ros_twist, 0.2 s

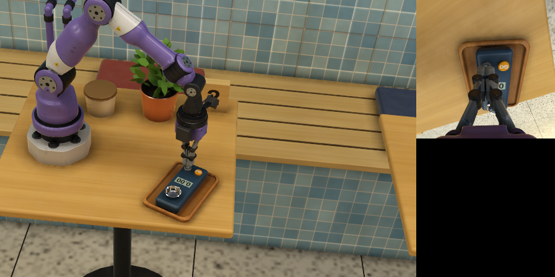R 315 -69 57, 0 0 -100, 91 -41 0, 0. Camera 340 -1276 1108, 1 78 -63, 100 5 8

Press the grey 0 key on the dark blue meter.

twist: {linear: {x: 0.000, y: 0.000, z: -0.022}, angular: {x: 0.00, y: 0.00, z: 0.00}}
gripper: {position: 0.000}
